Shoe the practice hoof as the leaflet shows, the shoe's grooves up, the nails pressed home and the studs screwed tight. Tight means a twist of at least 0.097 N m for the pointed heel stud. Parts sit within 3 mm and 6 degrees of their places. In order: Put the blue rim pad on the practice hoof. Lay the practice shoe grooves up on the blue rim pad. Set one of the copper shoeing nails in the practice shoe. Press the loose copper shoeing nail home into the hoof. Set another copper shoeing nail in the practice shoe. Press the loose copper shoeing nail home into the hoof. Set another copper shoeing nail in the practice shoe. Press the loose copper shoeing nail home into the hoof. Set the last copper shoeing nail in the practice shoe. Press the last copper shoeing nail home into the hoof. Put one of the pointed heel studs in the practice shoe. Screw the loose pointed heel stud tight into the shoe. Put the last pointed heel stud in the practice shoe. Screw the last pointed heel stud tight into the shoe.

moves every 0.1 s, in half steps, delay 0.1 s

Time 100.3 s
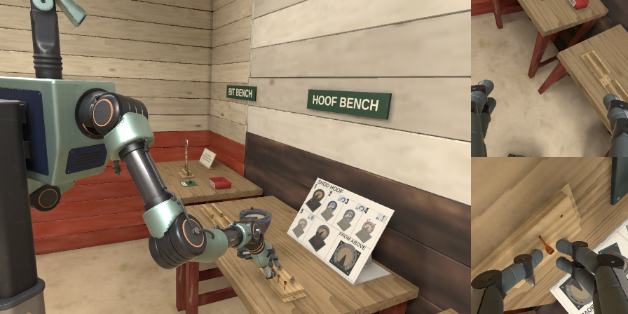C513 R539658496546577544503450586014t500484645i512516647m488515646e473588406 L384603597532574559595475480126t500575645i512426647m488426647e335605505

Rt500505500i500495500m500495500
Rt500506500i500494500m500494500
Rt500506500i500494500m500494500
Rt500506500i500494500m500494500
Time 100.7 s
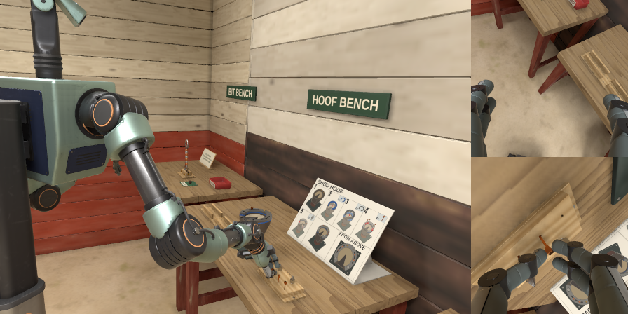C513 R540658496546577544503450586003t500489646i512510647m488510647e473588406 L384603597532574559595475480126t500575645i512426647m488426647e335605505

Rt500505497i500495497m500497498
Rt500512493i500489494m500493495
Rt500518489i500483491m500488493
Rt500518489i500482491m500489494
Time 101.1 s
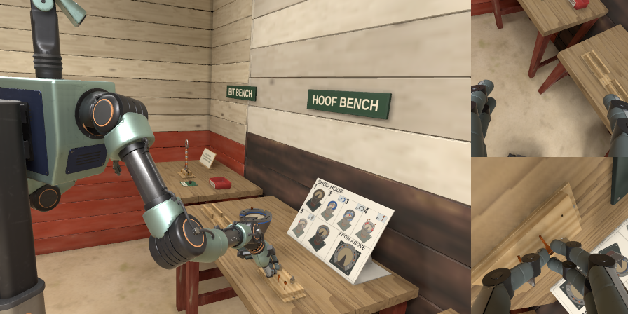C513 R540658496546577544503450586000t500493645i512509647m488503644e473588406 L384603597532574559595475480126t500575645i512426647m488426647e335605505

R497486499i500481491
R499468498t500517491
R498440505
R497414520t500516491
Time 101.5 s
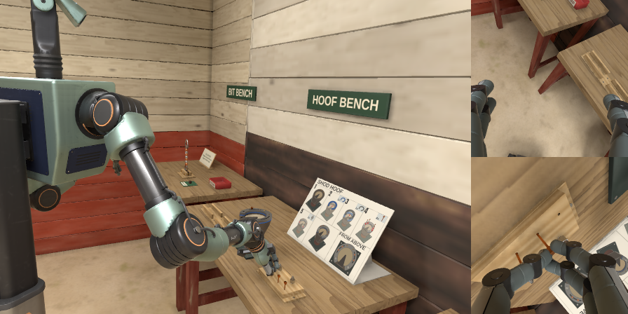C513 R540656496546577544503450586000t500495644i512509647m488500643e474587405 L384603597532574559595475480126t500575645i512426647m488426647e335605505

R494400540
R490406560499500498500
R487414576499502498500
R485420581
